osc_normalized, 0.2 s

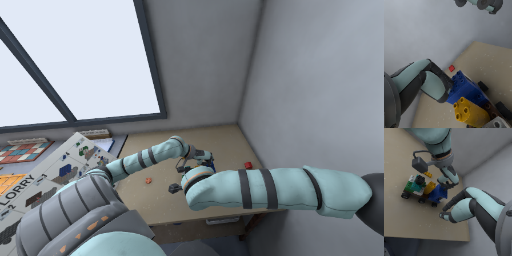R 296 186 170, 0 0 -100, 94 35 0, 0, tips 13 31 105, 14 47 106, 5 36 62. L 412 250 105, 22 -19 -96, -70 65 -29, 0, tips 17 -37 68, 14 -40 105, 5 -37 62. Base. Head 40 35. Camera 100 58 624, 58 53 -62, 64 -77 -5

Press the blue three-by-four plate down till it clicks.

[0.000, 0.000, 0.000, 0.000, 0.000, 0.000, 1.00, 0.000, 0.000, 0.000, 0.000, 0.000, 0.000, 0.000, 0.000, 0.000, 0.004, 0.003, 0.021, 0.000, 0.000, 0.000, 1.00, 0.000, 0.000, 0.000, 0.001, -0.006, -0.001, 0.000, 0.000, 0.000, 0.000, 0.000, 0.000, 0.000, 0.000]
